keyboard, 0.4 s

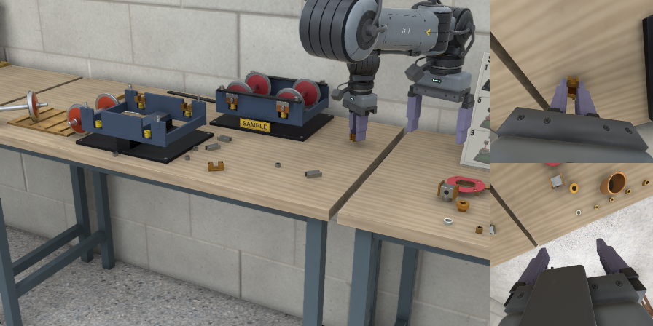R 380 428 1174, 0 100 0, 73 0 -69, 94. L 311 607 1636, 0 100 0, -43 0 90, 19. Base. Camera 638, 0 39 92, 100 0 0

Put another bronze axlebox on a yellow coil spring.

L> d1 r84 x4
